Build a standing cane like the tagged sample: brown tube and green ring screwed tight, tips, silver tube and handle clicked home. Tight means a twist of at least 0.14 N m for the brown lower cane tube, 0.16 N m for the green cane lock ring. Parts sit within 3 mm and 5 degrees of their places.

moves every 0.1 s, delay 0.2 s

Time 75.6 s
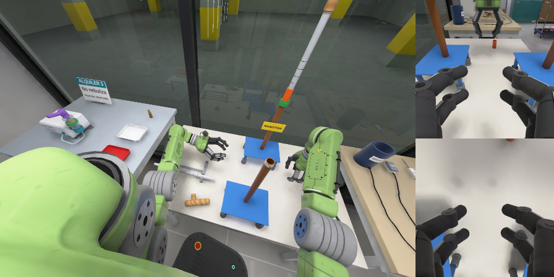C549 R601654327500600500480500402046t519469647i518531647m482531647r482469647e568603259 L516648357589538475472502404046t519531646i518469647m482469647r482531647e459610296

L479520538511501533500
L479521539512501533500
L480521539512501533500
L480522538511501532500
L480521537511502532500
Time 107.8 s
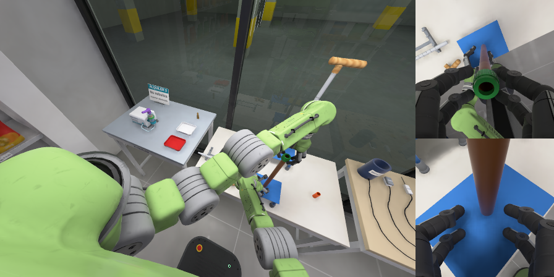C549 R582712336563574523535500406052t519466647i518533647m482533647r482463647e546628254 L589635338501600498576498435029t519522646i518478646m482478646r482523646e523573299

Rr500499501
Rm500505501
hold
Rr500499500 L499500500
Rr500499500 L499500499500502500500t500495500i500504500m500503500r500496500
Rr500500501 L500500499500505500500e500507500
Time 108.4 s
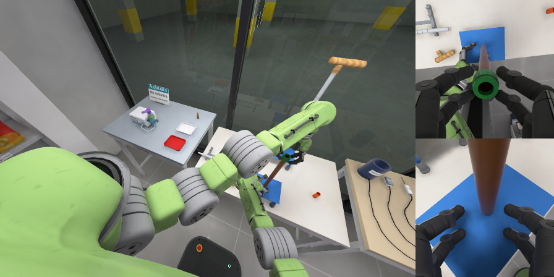C549 R582712336563574524535500406052t519466647i518533647m482534647r482464647e546628254 L589634338502600498584498446029t519522646i518478646m482478646r482523646e523573299

Rr500500501 L501500499500511500500i500504500r500496500
L500501499500519500500t500495500i500504500m500503500r500496500
Rr500501500 L500499500500530500500i500504500m500503500r500496500
L500500500500541500500t500495500i500504500m500503500r500496500
L500500500500550500500t500501500i500504500m500503501r500499500
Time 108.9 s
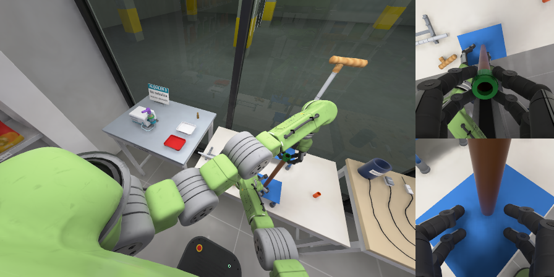C549 R582711336563574524535500406052t519466647i518533647m482534646r482465647e546628254 L590634338501600498567498426016t519515646i518483646m482482646r482517646e523575299

L500500500500557500500i500504500m500499501r500501500
Rr500502500 L500501500500561500500i500505500
R501508495 L500502499500562500500i500505500
L500501499500562500500t499497499i500503499m500505498r500494498
Rr500502500 L500501499500562500500t499492498i500509496m500512496r500488496
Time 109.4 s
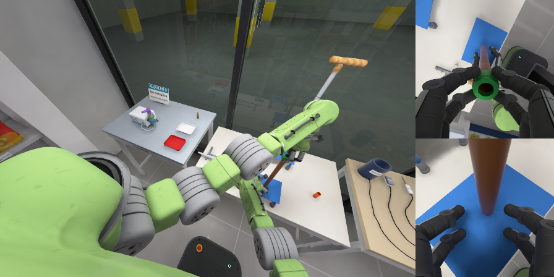C549 R582712337563574524535500406052t519466647i518533647m482535646r482465647e546628254 L590634338499600498464498407013t519516647i518487647m482482647r482519647e525578299

Rm500503501r500503500 L499501499500561500500t500488495i500515492m500517493r500482493
L499501499500561500500i500516492
L500500499500553500500r500483493
L500500500500538500500t499492497i500514494
L500500500500526500500m500514495
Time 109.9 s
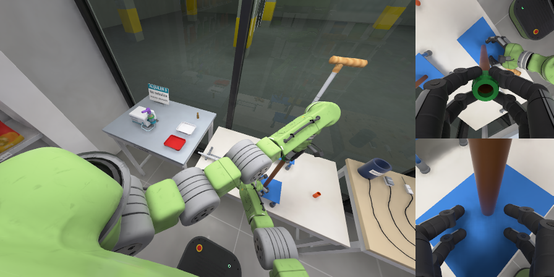C549 R582712337563574524535500406052t519466647i518533647m482535646r482465647e546628254 L590635338498600500403498475007t519512645i518489645m482486645r482516646e526583299

Rr500504500 L499500500500521500500
L500500500500520500500
Rm500502502 L500500500500520500500
L500500500500529500500
Rr500504500 L500500499500544500500
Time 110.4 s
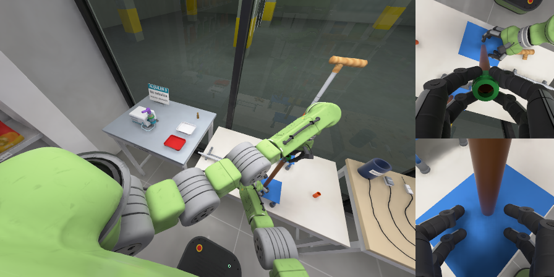C549 R582712337563574524535500406052t519466647i518533647m482535646r482466647e546628255 L590635338498600501402498520007t519513646i518489645m482486646r482516646e526585299

L499500499500556500500
L500500499500561500500
L500500500500562500500
Rm500502501r500502500 L500500499500562500500
L500500499500562500500
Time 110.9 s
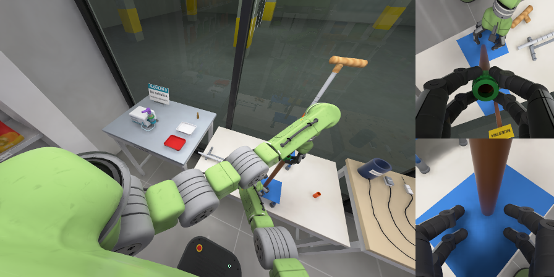C549 R582711337563574523535500406052t519466647i518533647m482535647r482467647e546628255 L590635338500600502465498593007t519512646i518489645m482486646r482516646e526590298

L500500499500561500500
Rr500501500 L500500499500561500500
L500500499500562500500
Rm500501501 L500500499500553500500
L500500499500538500500
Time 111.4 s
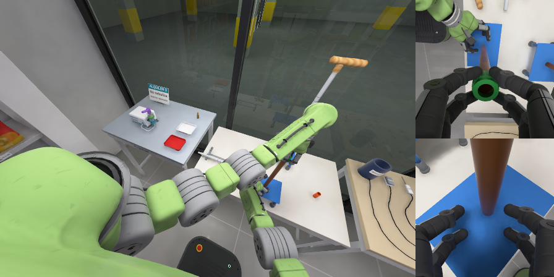C549 R582712336563574523535500406052t519466647i518533647m482535647r482467646e546628254 L590635337502600501566498575007t519513646i518489645m482486646r482516646e525594298

R501507495r500500501 L500500499500526500500
L500500499500521500500
L500500499500520500500t500491496i500513495
Rr500499501 L500500499500520500500
Rr500499500 L500500499500529500500
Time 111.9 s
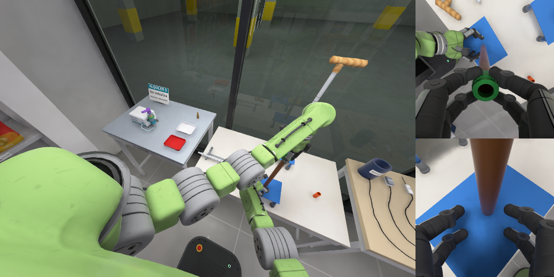C549 R582711336563574524535500406052t519466647i518533647m482535647r482467647e546628254 L589635338502600500592498539007t519512645i518489646m482486646r482516646e525594299

Rm500500501 L500500499500544500500
Rr500499500 L500500499500543500500
Rr500499500 L500500499500525500500
hold
Rr500498500
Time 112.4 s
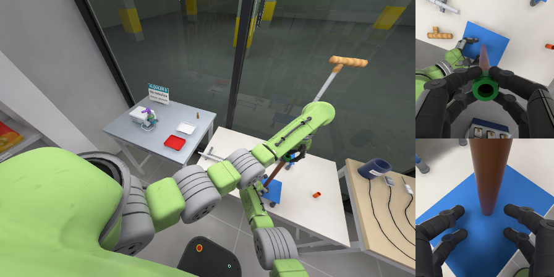C549 R582711336563574523535500406052t519466647i518533647m482534647r482467646e546628254 L590635338502600499599498485007t519512645i518489646m482486646r482516646e525594300

Rm500501500
Lt500496498i500507497m500507497r500491497
Rm500501500 L499499499500498500500t500501500i500501500m500501500r500499500
Rm500500501 L499498499500493500500i500499500m500499500r500501500
Rr500498501 L499498499500485500500t500501500i500499500m500499500r500502500
L500499499500473500500t500501500i500498500m500498500r500502500
L500499499501459500500t500502500i500498500m500498500r500502500
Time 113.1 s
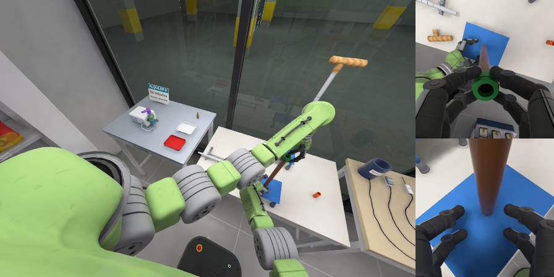C549 R582712336563574523535500406052t519466647i518533647m482534646r482466646e546628254 L589634338502600499600498495011t519514646i518487646m482484646r482518646e525594300

Rr500498501 L500499499501448500500t499506500i500492500m500494500r500505500
L499499499500442500500t499507500i500490500m500494500r500503500
L499500499500438500500i500490500
R501507496m500501501r500499501 L499500500500437500500t500502501i500496500m500499500
L500500500500437500500i500501500
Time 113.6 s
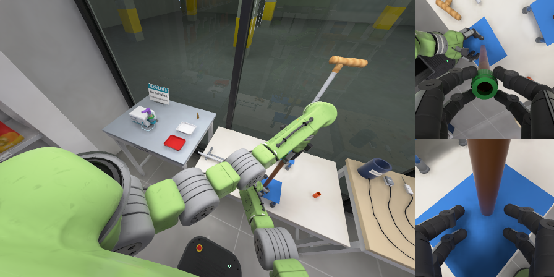C549 R582712336563574524535500406052t519466647i518533647m482534646r482466646e546628254 L590634338502600501574498567026t519521646i518479646m482478646r482522646e525593299

L500500501500438500500i500502500e500492500
L499500501500438500500
Rr500499501 L499500500500438500500
L499499500500437500500
L500499500500437500500e501488501
